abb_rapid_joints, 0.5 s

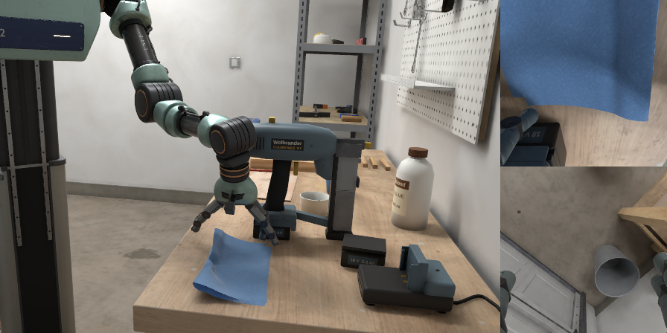R joints 56 0 58 0 -114 -90, 657 -238 254, 0 0 -100, 0 100 0, 126, tips 0 -75 146, 12 74 147, -12 74 147. L joints 31 1 58 -11 -98 41, 543 297 23, -16 20 -97, -74 -68 -2, 126, tips 0 95 133, 12 -83 142, -12 -52 149. Torso joints 875. Camera 1264 -231 397, -77 59 -24, 60 80 4
T_ROB_R: MoveAbsJ [55.9,0.0,58.1,-0.1,-114.0,-90.0], vmax, fine, tool0;
T_ROB_R: g_MoveTo 126.1;
T_ROB_R: Set_thumb [0.0,-74.9,145.6];
T_ROB_R: Set_index [11.5,73.6,146.7];
T_ROB_R: Set_middle [-11.5,73.6,146.7];
T_ROB_L: MoveAbsJ [31.2,1.3,58.0,-10.8,-98.2,41.3], vmax, fine, tool0;
T_ROB_L: g_MoveTo 126.1;
T_ROB_L: Set_thumb [0.0,94.9,132.8];
T_ROB_L: Set_index [11.5,-83.5,142.5];
T_ROB_L: Set_middle [-11.5,-52.4,148.6];
Set_torso [874.7];

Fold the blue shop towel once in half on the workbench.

T_ROB_L: MoveAbsJ [32.1,0.9,56.3,-10.4,-98.3,45.7], vmax, fine, tool0;
T_ROB_L: Set_thumb [0.0,94.4,133.8];
T_ROB_L: Set_index [11.5,-83.8,142.3];
T_ROB_L: Set_middle [-11.5,-46.8,147.9];
